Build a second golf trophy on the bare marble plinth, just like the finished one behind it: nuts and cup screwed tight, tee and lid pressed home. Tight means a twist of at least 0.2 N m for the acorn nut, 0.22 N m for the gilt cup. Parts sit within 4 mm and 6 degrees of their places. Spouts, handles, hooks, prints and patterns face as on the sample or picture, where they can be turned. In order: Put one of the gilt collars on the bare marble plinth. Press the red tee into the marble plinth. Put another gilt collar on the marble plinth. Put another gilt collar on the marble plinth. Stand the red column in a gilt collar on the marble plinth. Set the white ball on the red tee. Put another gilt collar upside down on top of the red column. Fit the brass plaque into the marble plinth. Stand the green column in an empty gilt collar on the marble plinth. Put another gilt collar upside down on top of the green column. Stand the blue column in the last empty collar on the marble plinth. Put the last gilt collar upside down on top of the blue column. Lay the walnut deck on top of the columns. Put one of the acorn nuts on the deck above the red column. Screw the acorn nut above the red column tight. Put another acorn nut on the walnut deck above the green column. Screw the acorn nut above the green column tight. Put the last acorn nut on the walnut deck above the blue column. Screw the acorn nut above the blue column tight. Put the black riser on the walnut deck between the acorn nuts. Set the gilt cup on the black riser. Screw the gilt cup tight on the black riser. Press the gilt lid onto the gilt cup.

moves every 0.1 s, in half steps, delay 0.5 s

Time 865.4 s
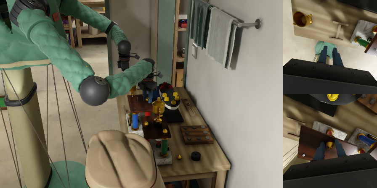C528 R509703613500600501574500433034e452628502 L475696672500600500514500401018e442644794

R496496502500394500500
R498496502500412500500
R496496500500438500500e517484509
R498496500500468498500
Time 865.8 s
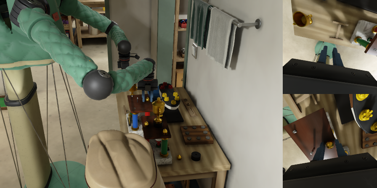C528 R509703614499600501598500520034e457619502 L475696672500600500514500401018e442644794

hold
hold
R496498502500500500466
hold
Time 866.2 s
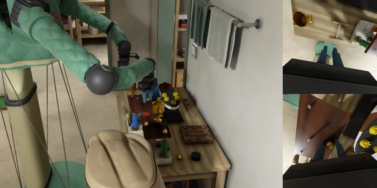C528 R509703614499600500569501572034e459616502 L475696672500600500514500401018e442644794

hold
hold
hold
hold
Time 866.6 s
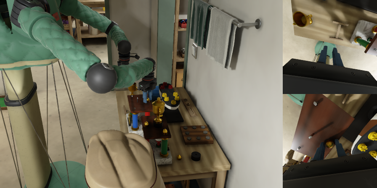C528 R509703614499600500562500578034e460614502 L475696672500600500514500401018e442644794

R498498502500546500500
R498498502500592500500
R498498502500610500500e492530508
R498498502500610500500
R498498502500612500500
R498498502500608500500
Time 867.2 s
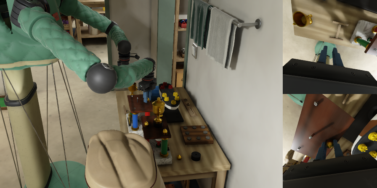C528 R509703614499600500565500576024e459615502 L475696672500600500514500401018e442644794

R498498502500608500500e490530509
R498498502500608500500
R498498502500610500500
R498498502500610500500
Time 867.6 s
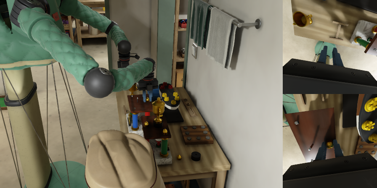C528 R509703614500600501600500505024e456622502 L475696672500600500514500401018e442644794

R498498502500612500500e489534511
R498498502500610500500
R498498502500610500500
R498498502500610500500e487538515
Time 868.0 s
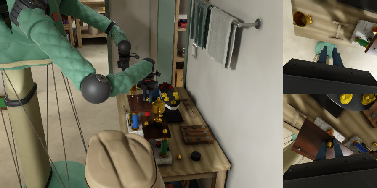C528 R509703614500600501578500437024e453626502 L475696672500600500514500401018e442644794

R498498502500610500500
R498498502500610500500
R498498502500612500500e485540519
R498498504500606500500
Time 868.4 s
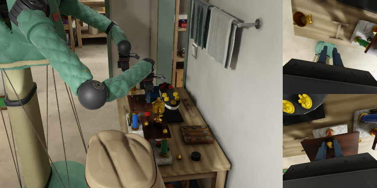C528 R509703613501600500507500400024e449634503 L475696672500600500514500401018e442644794

R498498504500588500500
R498498504500564500510
R498498504500534500500
hold
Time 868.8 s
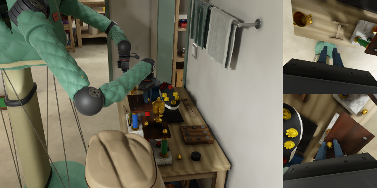C528 R509703613501600500431500428024e445642505 L475696672500600500514500401018e442644794

hold
R498496500500492500500
R498496500500454500500e520478497
R498496500500412498500
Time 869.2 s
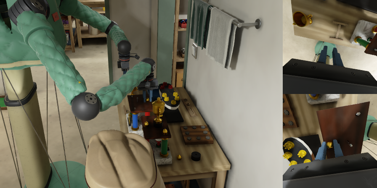C528 R509703613500600499401500487033e441649508 L475696672500600500514500401018e442644794

R498496500500394498500
R496498500500390500500
R496498500500388502500e528460494
R498496502500390502500
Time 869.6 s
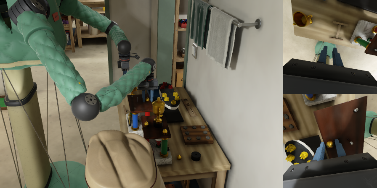C528 R509703614500600499402500482034e442647507 L475696672500600500514500401018e442644794

R500496502500390500500
R496498500500392500500e524468499
R496496500500390500500
R498496500500390500500
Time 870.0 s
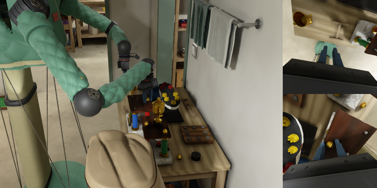C528 R509703614501600500435501424034e445642505 L475696672500600500514500401018e442644794

R498498502500390500500
R498496502500390500500e526468506
R498496502500390500500
R498496500500388500500
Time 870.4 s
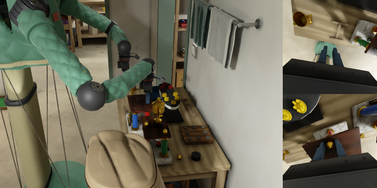C528 R509703614501600500511500401034e450633503 L475696672500600500514500401018e442644794

R496498500500388500500
R496496500500392500500e525470511
R496496502500390500500
R498496502500392500500
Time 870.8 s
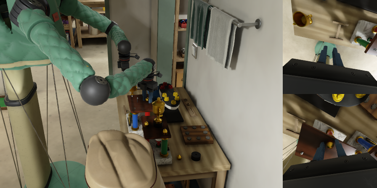C528 R509703614500600501586500449034e455624502 L475696672500600500514500401018e442644794

R498498500500414500500
R498496500500438500500
R498496502500466500500
hold
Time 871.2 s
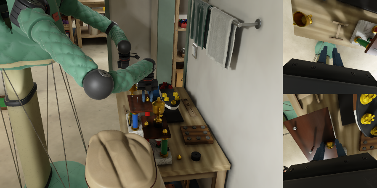C528 R509703614499600501598501519034e457620502 L475696672500600500514500401018e442644794

hold
R496498500500502500466
hold
hold
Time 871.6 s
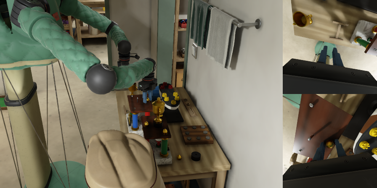C528 R509703614499600500564501577034e460615502 L475696672500600500514500401018e442644794

hold
hold
hold
R498496502500546498500e502510508
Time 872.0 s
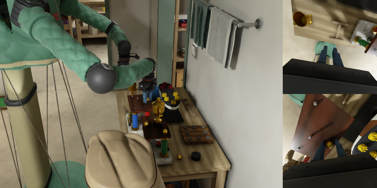C528 R509703614499600500562501578034e460615502 L475696672500600500514500401018e442644794

R498496502500592498500
R498496502500606500500
R498496502500608500500
R498496502500608500500e492528508
R498496502500610500500
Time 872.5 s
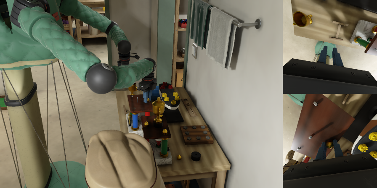C528 R509703614499600500566501575024e459615502 L475696672500600500514500401018e442644794

R498496502500608500500
R498496502500608500500
R498496502500612500500e491532511
R498496502500610500500
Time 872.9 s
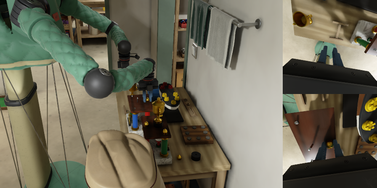C528 R509703614499600501600500504024e456622502 L475696672500600500514500401018e442644794

R498496502500608500500
R498496502500608500500e491532513
R498496502500612500500
R498496502500612500500
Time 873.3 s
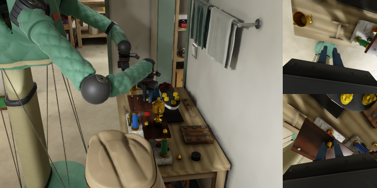C528 R509703614500600501571501430024e452628502 L475696672500600500514500401018e442644794

R498496502500612500500
R498496502500610500500e487538519
R498496502500608500500
R498496502500606500500
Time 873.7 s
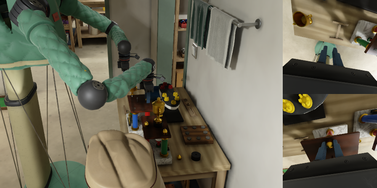C528 R509703613501600501508500400024e449633503 L475696672500600500514500401018e442644794

R498496502500588500500e489534519
R498496502500562500510
R498496502500534500500
R498496502500512500500
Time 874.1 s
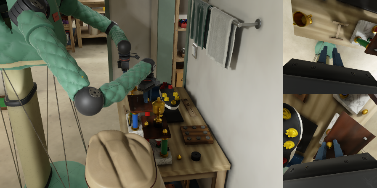C528 R509703613501600500432500427024e445641505 L475696672500600500514500401018e442644794

R498496502
R498496502500492500500
R498496502500454500500
R498498502500412500500e526468494
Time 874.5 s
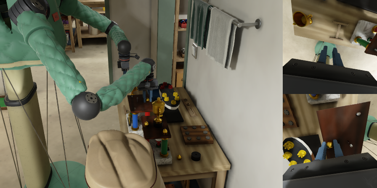C528 R509703613501600499401500483024e441648507 L475696672500600500514500401018e442644794

R498498500500392500500
R498496500500390500500
R498496500500390500500e528462494
R498498500500392500500
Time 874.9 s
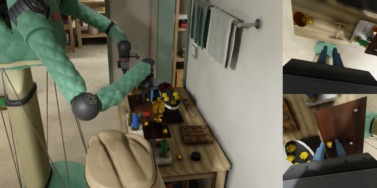C528 R509703614500600499401500487034e441649507 L475696672500600500514500401018e442644794

R498496500500390500500
R496496502500390500500e524466501
R498496502500392500500
R498498500500390502500
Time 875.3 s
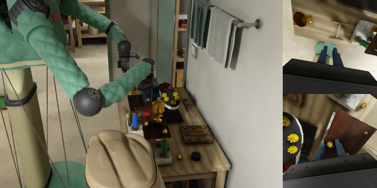C528 R509703614501600500435500424034e445641505 L475696672500600500514500401018e442644794

R496498500500388502500
R496496502500388500500e526468506
R498496502500392498500
R498496502500392500500
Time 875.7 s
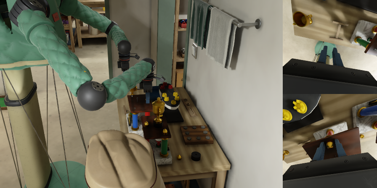C528 R509703614501600501521500402034e451631502 L475696672500600500514500401018e442644794

R496496502500390500500
R498496500500390500500e525468509
R498498500500392500500
R498496502500394500500
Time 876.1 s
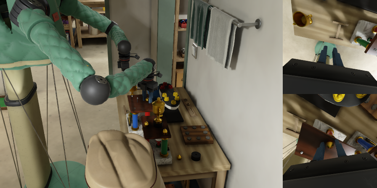C528 R509703614500600501587501450034e455624502 L475696672500600500514500401018e442644794

R496498502500412500500
R498496500500438500466
R498496500500468500500
hold
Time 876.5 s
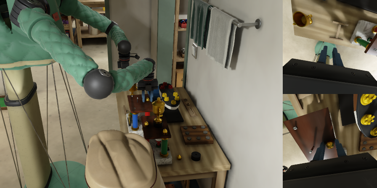C528 R509703614499600501595501530034e458617502 L475696672500600500514500401018e442644794

R496498502500498500500
hold
hold
R498498502500546498500
